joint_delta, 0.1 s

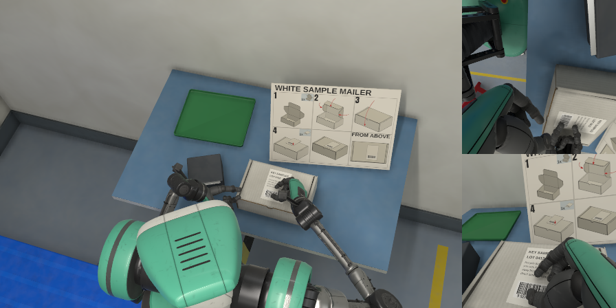R joints 21 48 -47 116 27 -36 81, 458 -54 100, 9 70 -71, 99 -11 2, 9, tips 15 29 124, 15 64 126, 7 43 74, -10 40 66, -21 39 60. L joints -2 12 -9 131 45 -96 167, 388 55 161, 58 -77 -26, 41 0 91, 7, tips 15 -31 124, 15 -62 125, 6 -44 74, -10 -41 66, -22 -39 59. Torso joints 337. Base. Camera -325 -298 1716, 47 23 -85, 29 -95 -10

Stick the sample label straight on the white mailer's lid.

R502535511518533507494499t499499500i500500499m500500500r500500499l500500500 L500500499501499500501499t500500500i500500500m500500500l500500500 B500500500
